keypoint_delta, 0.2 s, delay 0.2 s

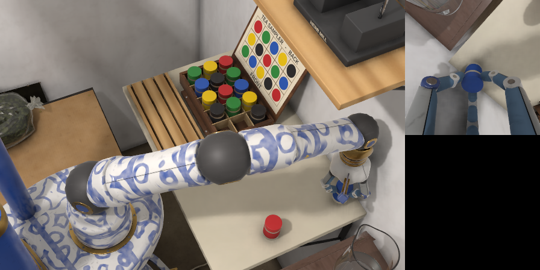R 357 1119 635, 11 99 5, -64 3 77, 34, tips 0 -25 146, 22 13 146, -21 12 146. Base. Camera 2054, 1 82 57, 100 -1 0

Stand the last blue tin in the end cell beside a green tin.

R450449545489500512509499489t500520491i475486486m524485485 B500500500
